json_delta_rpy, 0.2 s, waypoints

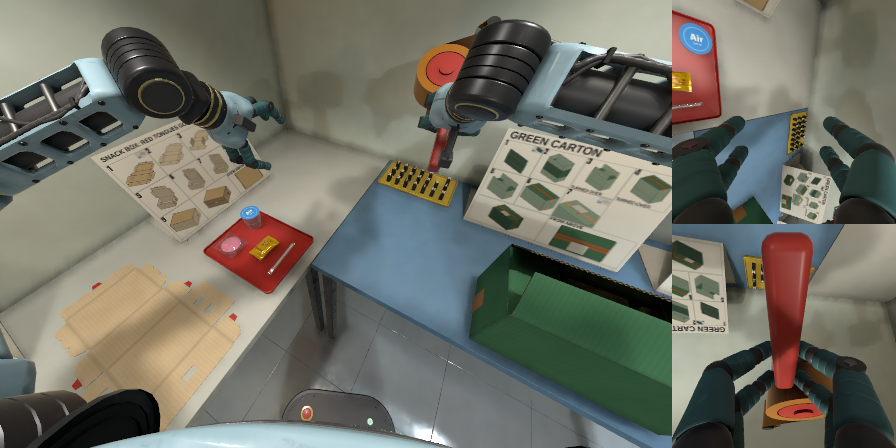R 588 -164 387, 82 -18 -55, 22 97 2, 15, tips 19 -15 129, 19 16 130, -19 16 131, -19 -16 130. L 556 199 342, 67 -24 -71, 66 -24 71, 81, tips 19 48 131, 19 -48 131, -19 -49 131, -19 49 131. Base. Head 6 49. Camera 132 8 581, 65 6 -75, 10 -100 0

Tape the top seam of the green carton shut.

{"right": {"position": {"x": -8.6, "y": -35.0, "z": 52.0}, "rotation": {"roll": -3.3, "pitch": -9.8, "yaw": 2.7}, "grip": 0.01, "thumb": {"thumb_x": 0.0, "thumb_y": 17.6, "thumb_z": -8.0}, "index": {"index_x": 0.0, "index_y": -29.6, "index_z": -16.0}, "middle": {"middle_x": 0.0, "middle_y": -31.0, "middle_z": -18.0}, "ring": {"ring_x": 0.0, "ring_y": 30.1, "ring_z": -16.9}}, "left": {"position": {"x": 0.0, "y": 0.2, "z": -0.5}, "rotation": {"roll": 0.0, "pitch": 0.1, "yaw": 0.4}, "index": {"index_x": 0.0, "index_y": -0.1, "index_z": -0.1}, "middle": {"middle_x": 0.0, "middle_y": 0.7, "middle_z": -0.6}, "ring": {"ring_x": 0.0, "ring_y": -0.9, "ring_z": -0.9}}, "base": {"forward": -0.2, "left": 0.3, "turn_left": 0.0}, "head": {"pan": 0.1, "tilt": 0.0}}
